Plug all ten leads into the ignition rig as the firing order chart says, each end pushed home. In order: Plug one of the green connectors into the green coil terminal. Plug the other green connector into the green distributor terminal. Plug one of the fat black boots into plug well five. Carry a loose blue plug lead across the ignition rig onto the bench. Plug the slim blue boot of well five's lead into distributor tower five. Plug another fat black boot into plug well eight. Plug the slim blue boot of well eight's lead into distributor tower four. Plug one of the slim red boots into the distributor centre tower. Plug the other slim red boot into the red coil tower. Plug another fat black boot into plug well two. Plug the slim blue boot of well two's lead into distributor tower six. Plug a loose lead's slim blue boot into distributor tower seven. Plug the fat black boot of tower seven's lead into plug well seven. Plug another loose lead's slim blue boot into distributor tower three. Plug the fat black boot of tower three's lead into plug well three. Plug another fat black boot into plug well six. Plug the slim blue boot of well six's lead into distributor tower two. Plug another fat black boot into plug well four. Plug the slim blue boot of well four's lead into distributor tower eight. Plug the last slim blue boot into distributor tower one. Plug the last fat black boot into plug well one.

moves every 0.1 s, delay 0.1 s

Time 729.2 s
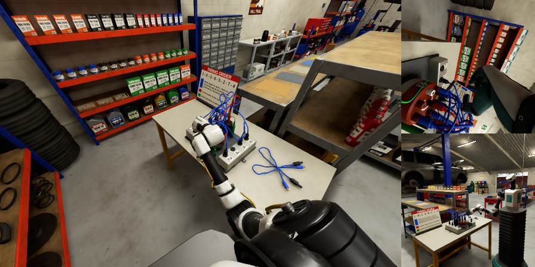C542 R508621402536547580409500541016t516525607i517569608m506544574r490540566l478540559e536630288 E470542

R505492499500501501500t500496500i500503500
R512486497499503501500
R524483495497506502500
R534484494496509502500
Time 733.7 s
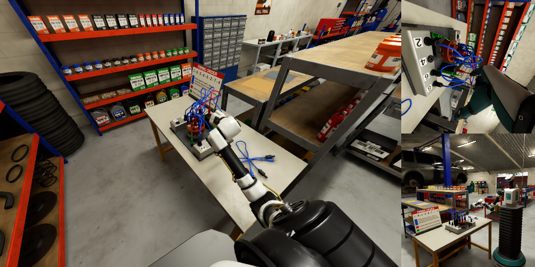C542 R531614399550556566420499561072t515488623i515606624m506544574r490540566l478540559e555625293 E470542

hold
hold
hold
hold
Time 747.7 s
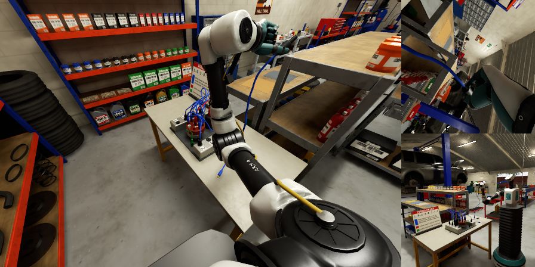C542 R564523372598518506494501600006t516532623i516561625m507546562r490543556l478542551e524585332 E470542

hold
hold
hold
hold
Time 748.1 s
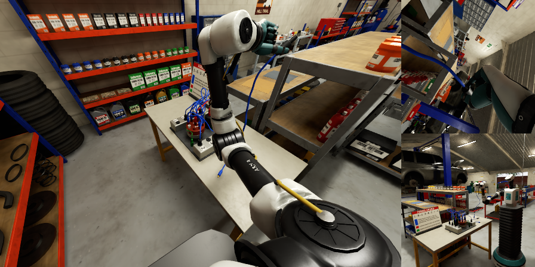C542 R564523372598518506494501600006t516532623i516561625m507546562r490543556l478542551e524585332 E470542

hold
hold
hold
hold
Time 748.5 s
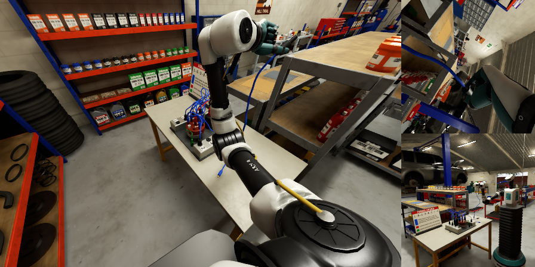C542 R564523372598518506494501600006t516532623i516561625m507546562r490543556l478542551e524585332 E470542

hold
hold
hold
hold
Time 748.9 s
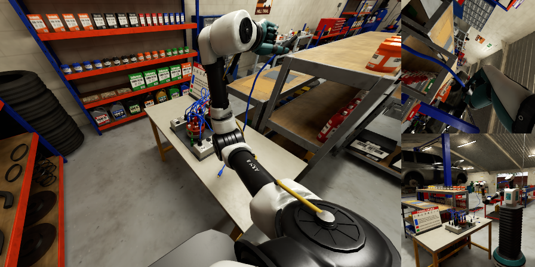C542 R564523372598518506494501600006t516532623i516561625m507546562r490543556l478542551e524585332 E470542

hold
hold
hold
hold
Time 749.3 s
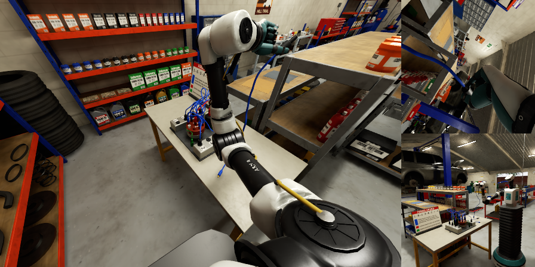C542 R564523372598518506494501600006t516532623i516561625m507546562r490543556l478542551e524585332 E470542

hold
Rt503539480
hold
hold
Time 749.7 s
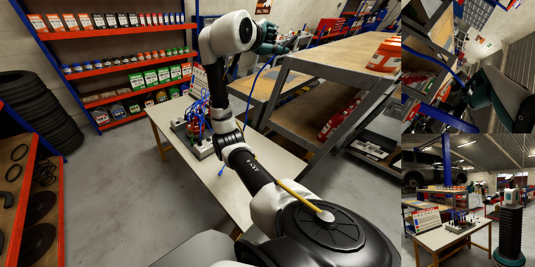C542 R564523372598518506494501600006t515532623i515561625m507546562r490543556l478542551e524585332 E470542

hold
B501503496
B505509486
B509517474
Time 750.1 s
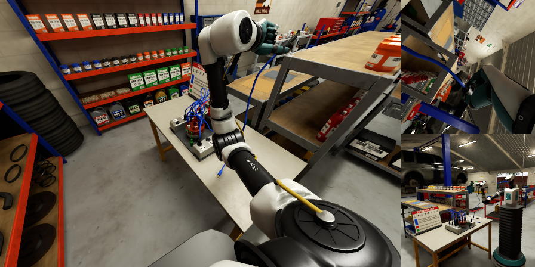C542 R564523372598518506494501600006t515532623i516561625m507546562r490543556l478542551e523585332 E470542

B514525462
Rt504534484i508463479 B518533451
Rt502527489i506469485m500500499r500500499l501500499 B522539441
Rt501520493i504476490r500501498 B525544433
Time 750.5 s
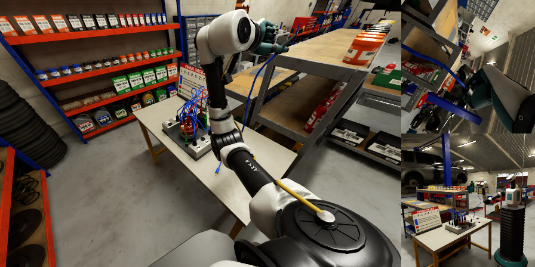C542 R563523372598517506494501600007t515531623i516561625m507546562r490543556l478542551e522585332 E470542

Rt501517495i504480492r500500499 B528547427
B529549424
Rt505517495m500500501r499500501l500500501 B529550423
Rt504514495i500489495 B529550423
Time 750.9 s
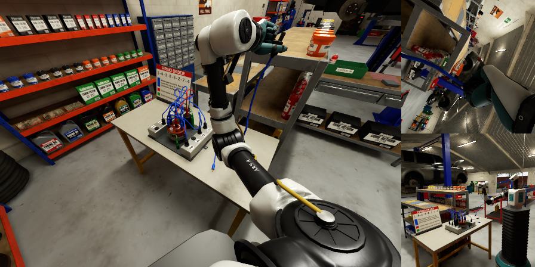C542 R564523373598518506494501600000t514539621i519549621m507546561r490543555l478542550e524585332 E470542

Rt504518493i501485493 B528548426
Rt504522490i501481490 B526545431
Rt505526487i501478487 B524541437
Rt506530483i504474482 B520535446
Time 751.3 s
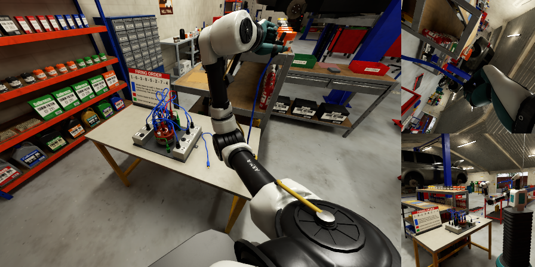C542 R565523373598517506494501600000t513540621i519548621m507546562r489544556l478542551e526585333 E470542

Rt507532481i505472480m500499501 B516528456
Rt507528485i505476484 B511521468
Rt506523490i503481490m500499501 B507513480
hold
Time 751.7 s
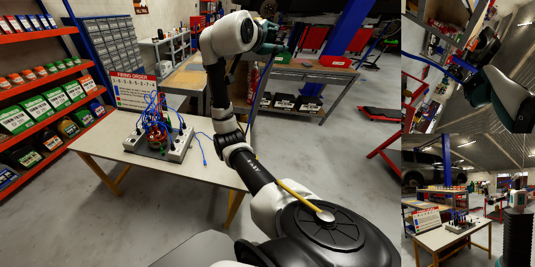C542 R565523373598517506494501600000t512540621i518548621m507546561r489544556l478542551e527585332 E470542

R501498498
Rt506527486i504477486
Rt507531483i505473482
Rt508534480i506470479
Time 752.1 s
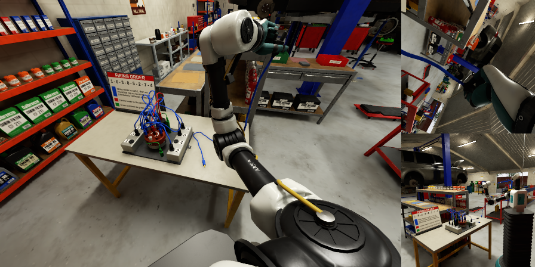C542 R565523373598518506494501600000t512540621i518548621m507546561r489544556l478542551e524585332 E470542

Ri506471480
Rt508534480
hold
hold
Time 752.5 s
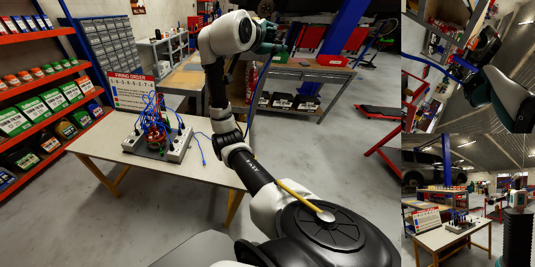C542 R564523373598517506494501600000t511540621i518547621m507546561r489544556l478542551e524585332 E470542

R500498498i506471480
hold
hold
hold
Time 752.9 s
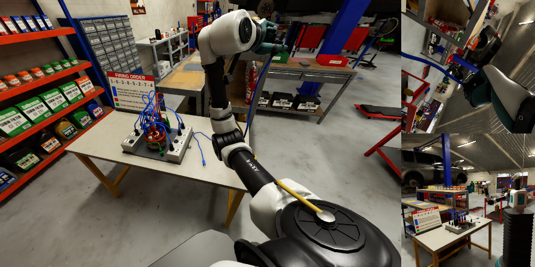C542 R564523372598518506494501600000t511540621i518547621m507546561r489544556l478542551e524585332 E470542

hold
hold
hold
hold
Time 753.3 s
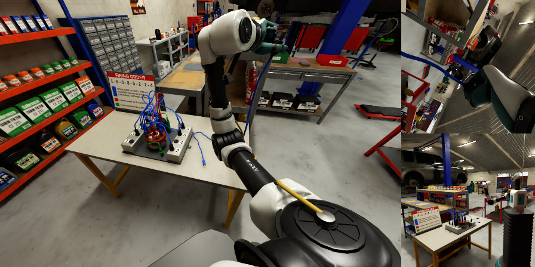C542 R564523372598518506494501600000t511540621i518547621m507546561r489544556l478542551e524585332 E470542

hold
hold
hold
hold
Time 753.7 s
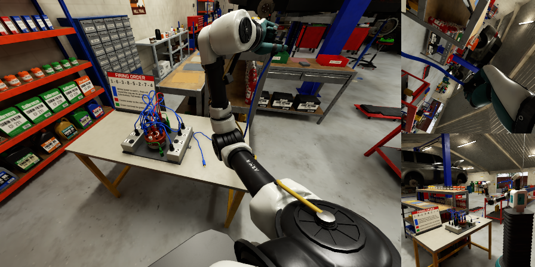C542 R564523372598517506494501600000t511540621i518547621m507546561r489544556l478542551e524585332 E470542

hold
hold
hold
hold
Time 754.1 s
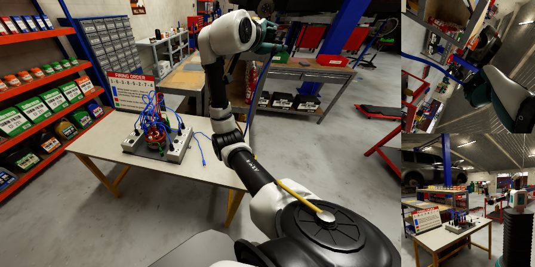C542 R564523372598518506494501600000t511540621i518547621m507546561r489544556l478542551e524585332 E470542

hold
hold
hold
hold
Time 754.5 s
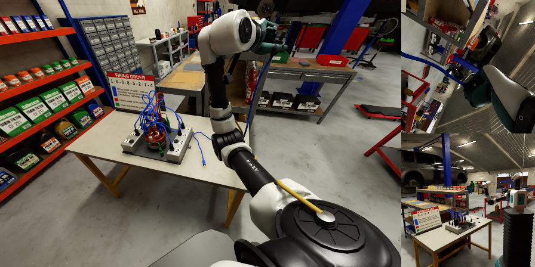C542 R564523372598518506494501600000t511540621i518547621m507546561r489544556l478542551e524585332 E470542

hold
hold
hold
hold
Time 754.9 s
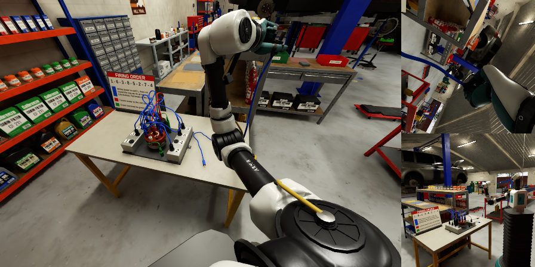C542 R564523372598518506494501600000t511540621i518547621m507546561r489544556l478542551e524585332 E470542

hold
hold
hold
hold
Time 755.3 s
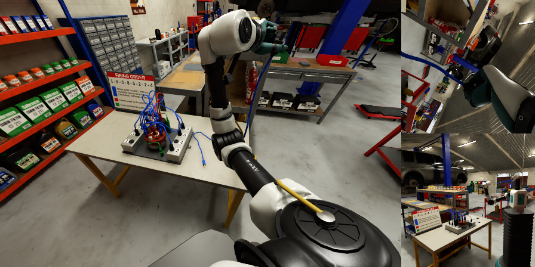C542 R564523372598518506494501600000t511540621i518547621m507546561r489544556l478542551e524585332 E470542

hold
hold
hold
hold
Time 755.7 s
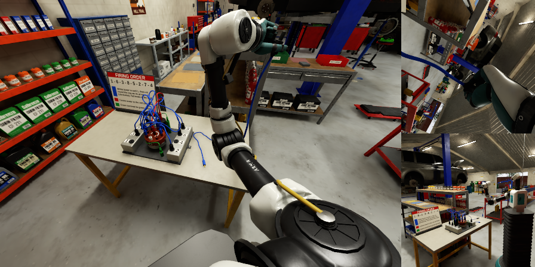C542 R564523372598518506494501600000t511540621i518547621m507546561r489544556l478542551e524585332 E470542

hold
R498499499
R491504505500500502500
R481510512500499503500
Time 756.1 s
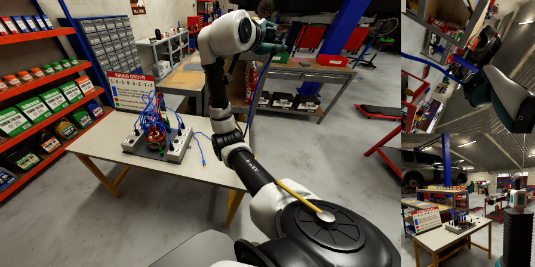C542 R563524374598518506494501600000t511540621i518547621m507546561r489544556l478542551e523585332 E470542

R470517521500499505500
R463523527500498507500
R461526530500498507500
R462527530500499507500
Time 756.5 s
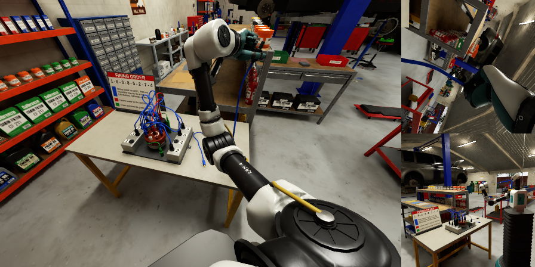C542 R550533385596526508492501600000t511540621i518547621m507546561r489544556l478542551e514587328 E470542

R466529532500500508500
R470531533500503510500
R476533534500508511500
R481533534500512512500
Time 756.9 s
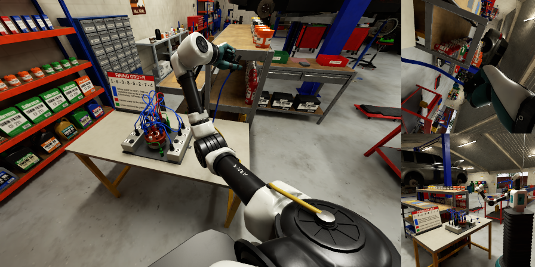C542 R538547399592539503497500600000t511540621i518547621m507546561r489544556l478542551e509585328 E470542

R487536533501515513500
R491538530501515514500
R497541524502514514500
R501541517503513515500
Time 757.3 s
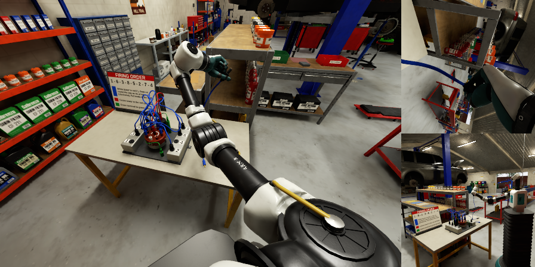C542 R534564411582555484518500598000t511540621i518547621m507546561r489544556l478542551e508576331 E470542

R505536509504510517500
R506529504505506519500
R506526500506504520500
R507526498506503520500
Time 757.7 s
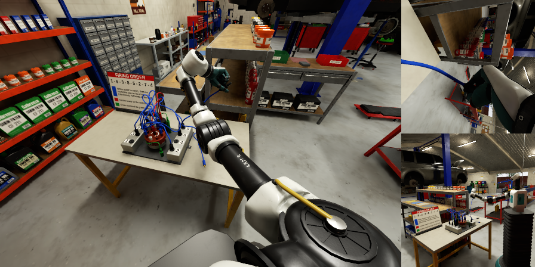C542 R535579414564574480529500596000t511540621i518547621m507546561r489544556l478542551e513577332 E470542

R508527497506503520500t507528486i505476486
R510528496507503520500t505523490i503481490
R511529494507503520500t506526488i504479488
R511530492507503519500t506525488
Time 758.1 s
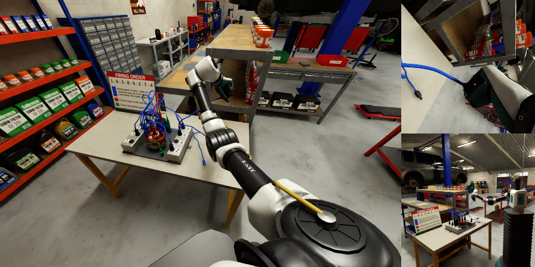C542 R538592413540591486533500594000t511540621i518548622m507546561r489544556l478542551e522588330 E470542

R511530490506504519500t506526488i504478487
R510531489507504519500t506525488
R509531488507503519500t506526488
R507532486507503519500t507530485i505475484
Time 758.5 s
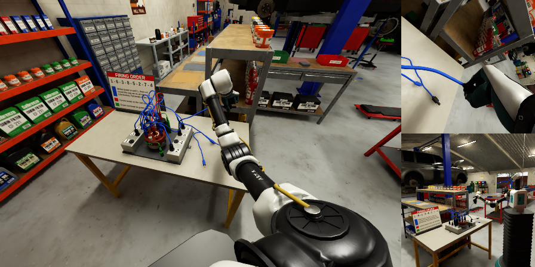C542 R541606410515599495538499593000t511540621i518548622m507546561r489544556l478542551e537601324 E470542

R506535482506504516500t508533482i506471480
R504541479505505512500t508535480i506470478
R501546475502505504500t508532483i506473482
R498547472498505497500t507528486i505477486
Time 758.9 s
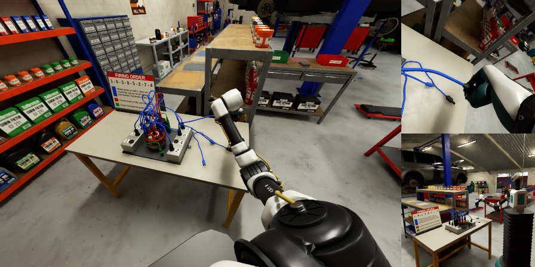C542 R542623402499600501543499590000t511540621i518547621m507546561r489544556l478542551e551613312 E470542

R495548468496506494500t506523490i503482490
R494547467496506493500t506524489
R493545466496506492500i504481489
R493546466495506492500
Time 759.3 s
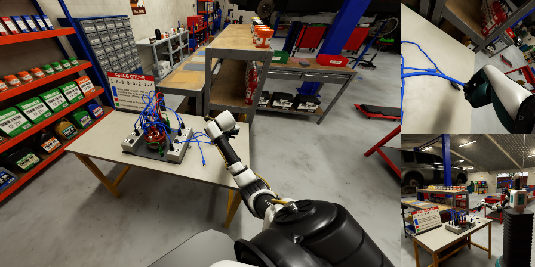C542 R540643389508600496551500586000t511540621i518547622m507546561r489544556l478542551e548623299 E470542

R493546467495506492500
R493548469495506493500
R494550475497503495500
R495551481
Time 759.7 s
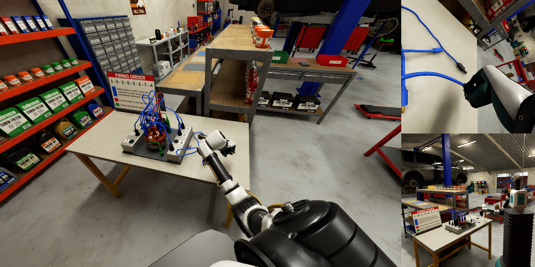C542 R538663378516598488557500582000t511540621i518547622m507546561r489544556l478542551e541630288 E470542

R498542489
R499530495
R500515499t506526488i504479487
Rt506524489i504480489
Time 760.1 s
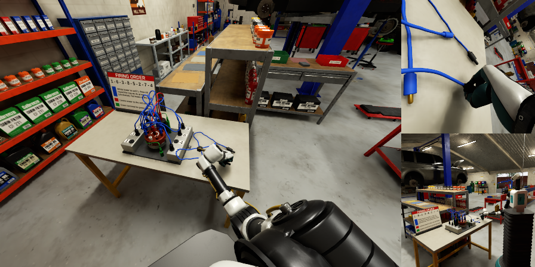C542 R537677375517598488557500582000t511540621i518547622m507546561r489544556l478542551e539632283 E470542

hold
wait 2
R499498500
R499498501
hold
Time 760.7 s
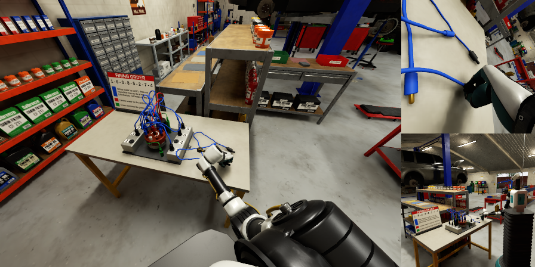C542 R537677375517598488557500582000t511540621i518548622m507546561r489544556l478542551e539632283 E470542

R500498500
hold
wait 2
Rt503513496i502489495
Rt499500500i500499500m500500501
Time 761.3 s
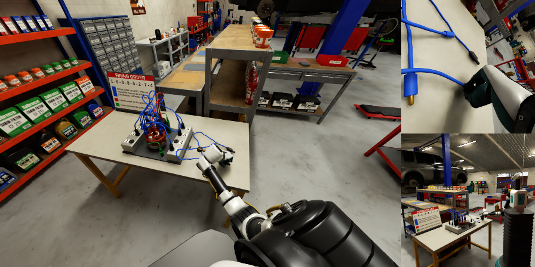C542 R537676375517598488557500582000t511540621i518548622m507546561r489544556l478542551e539632283 E470542

Rt500498500i500502500
Rt501497500i500504500
Rt502490501i499514501m500500502r500499502l500499502
Rt504480502i498526502m500498507r500498505
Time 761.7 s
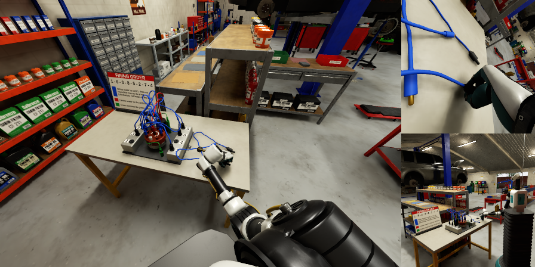C542 R537676375517598488557500582000t510536622i518551622m507546562r489544556l478542551e539632283 E470542

Rt504481502i498525502m500496506r500499504l501498503
Rt503489501i499513501m500500506r500498506l501498505
Rt501498501i499503501m500500506r500500504l501499503
Rr500500502
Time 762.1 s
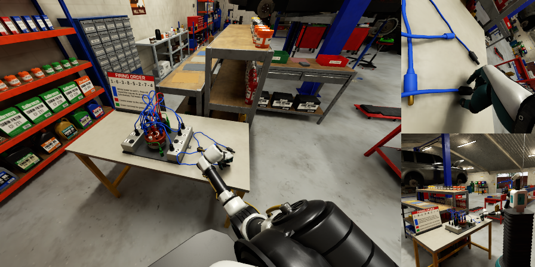C542 R537676375517598488557500582028t514517624i515576625m507544569r490541562l478540555e539632283 E470542

Rt501501500r500500502l500500502
hold
Rm500500501
Rr500500501l501500502
Rr500499501
hold
Rr500499501l500499501
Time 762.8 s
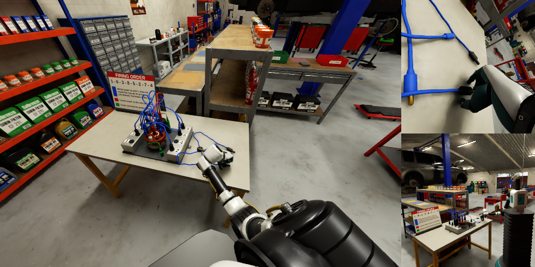C542 R537676375517598488557500582026t515518624i515575625m507544574r490540566l478539560e539632283 E470542

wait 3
R499498499
hold
R499494500
R499488500
R500478500
R500470499
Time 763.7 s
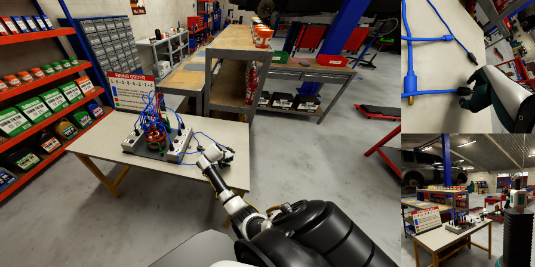C542 R537672375517598488557500582026t515518624i515575625m507544574r490540566l478539560e540631284 E470542

R498472500499500497500
R494484502496498491500
R490496503493496487500
R488500504492495486500
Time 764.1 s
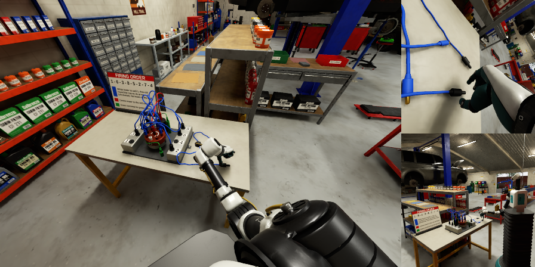C542 R536665376527595484554499584026t515518624i515575625m507544574r490540566l478539560e534630288 E470542

R489501504492495485500
R490501504492495485500
R490501504492495486500
R490500504493495486500
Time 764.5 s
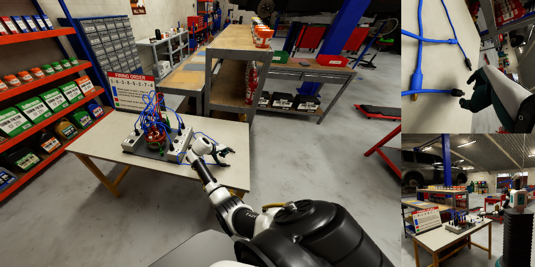C542 R533666378546585475548499588026t515518624i515575625m507544574r490540566l478539560e525627293 E470542

R489500503493495486500
R490501503493495486500
R492500502494496489500
R496499500497498494500
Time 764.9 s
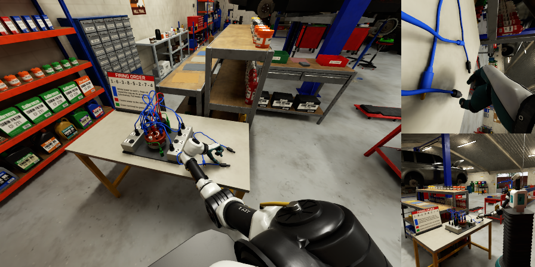C542 R530666380563572471542500591026t515518624i515575625m507544574r490540566l478539560e517623297 E470542

hold
hold
hold
hold
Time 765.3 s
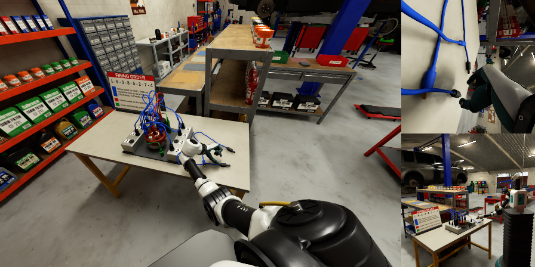C542 R529666380564571471542500591026t515518624i515575625m507544574r490540566l478539560e517623297 E470542

hold
R500499499
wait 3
R502500497501495502500t500503500i500497500
R504503495501489505500t500511498i501488498m500500498r500501498l501501498
R506505492502484506500t500504500i501495500m499500500r500501500l501500499
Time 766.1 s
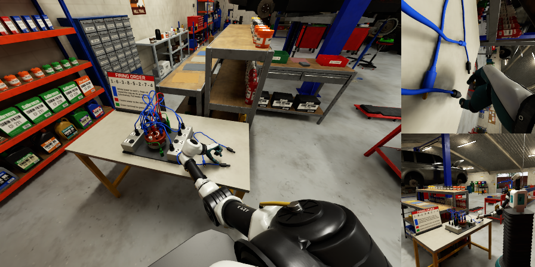C542 R530667379564572474538500593024t515519624i515574625m507544574r490540566l478539560e520626293 E470542

R506505491502483506500t500499500i500502500l501500500
R508510491502485505500t500495501m500500501r500500501l500500501
R510515493501488504500
R510516495501493503500
